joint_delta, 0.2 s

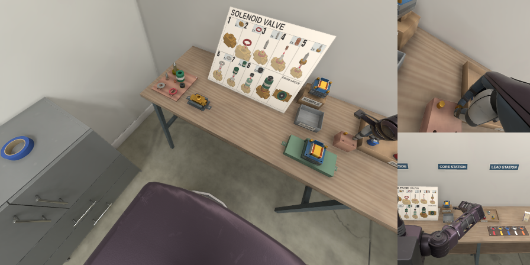R joints 92 43 -120 70 62 -45 72, 635 -322 749, 0 0 -100, 90 -43 0, 0, tips 12 32 104, 13 48 105, 6 37 56, -8 34 51, -18 33 46. Torso joints 532. Base. Camera 108 33 1236, 42 26 -87, 53 -85 0

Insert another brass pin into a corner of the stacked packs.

R502501501501502498498500t502513495i502488495m500500498r499500499l501501499 B500500500
